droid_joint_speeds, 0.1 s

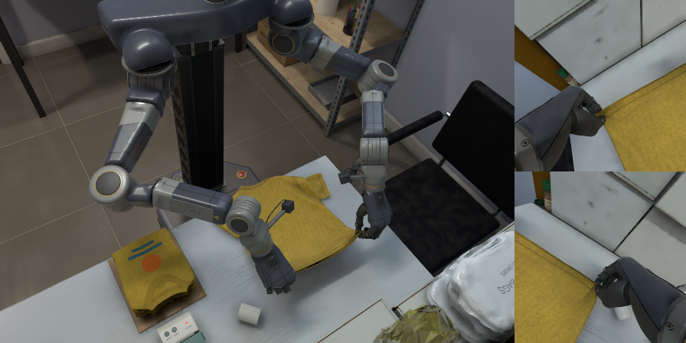R joints 38 73 -85 81 57 -59 46, 609 -127 100, -5 19 -98, 100 6 -4, 0, tips 17 49 120, 22 60 126, 4 54 123, -12 52 122, -28 54 109. L joints 39 73 -85 81 58 -59 46, 609 131 101, -5 -20 -98, -100 6 4, 0, tips 15 -46 122, 17 -58 126, 4 -54 124, -12 -51 122, -27 -53 109. Torso joints 505. Base. Camera 875 -441 1070, -48 36 -80, 52 85 7

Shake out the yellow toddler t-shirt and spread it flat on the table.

[-0.27, -0.07, 0.01, -0.52, 0.07, 0.13, -0.25, 1.00, 0.000, 0.000, 0.000, 0.000, 0.000, 0.000, 0.000, 0.000, 0.000, 0.000, 0.000, 0.000, 0.000, 0.000, 0.000, -0.28, -0.03, 0.04, -0.57, 0.21, 0.12, -0.42, 1.00, 0.000, 0.000, 0.000, 0.000, 0.000, 0.000, 0.000, 0.000, 0.000, 0.000, 0.000, 0.000, 0.000, 0.000, 0.000, 0.000, 0.000, 0.000, 0.00]
